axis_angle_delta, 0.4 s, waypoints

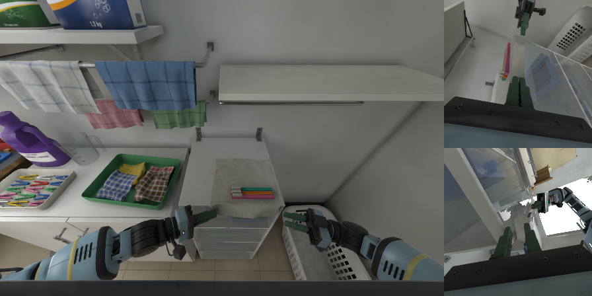R 369 -238 842, 26 97 0, -95 26 17, 25. L 371 33 882, 42 -88 -23, -22 15 -96, 2. Base. Head 0 43. Camera 152 0 1398, 73 0 -68, 0 -100 0

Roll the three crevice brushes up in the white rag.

right position: 0.4 0.9 -0.1; rotation: 0.37 0.93 0.01 1.5
left position: 0.0 0.0 0.0; rotation: -0.10 -0.99 0.13 0.5; gripper: 0.0
base: 0.0 0.0 0.0
head: -0.1 0.0
